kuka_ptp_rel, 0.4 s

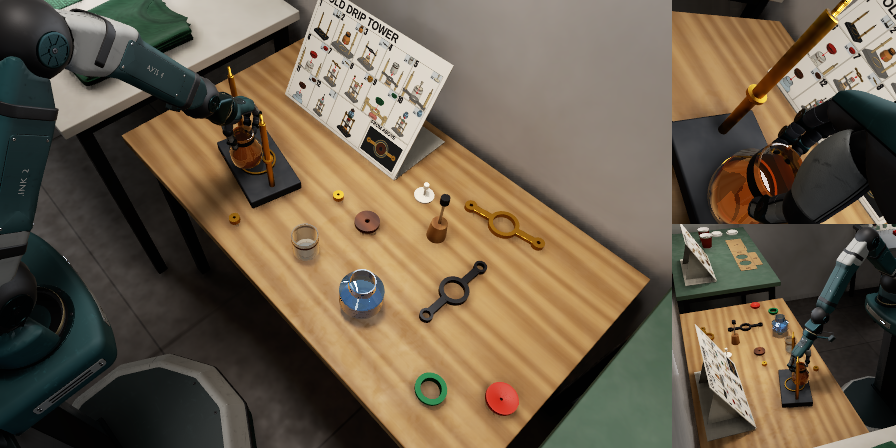R joints -18 36 110 -2 1, 601 192 126, -1 0 -100, 95 30 -1, 44, tips 16 16 124, 24 75 125, 6 75 125. Torso joints 588. Base. Camera 185 -549 966, 39 41 -82, 72 -69 0

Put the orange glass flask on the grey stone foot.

PTP_REL {A1 0.92, A2 2.29, A3 -3.91, A4 1.68, A5 -0.31}
GRIP(29.2)
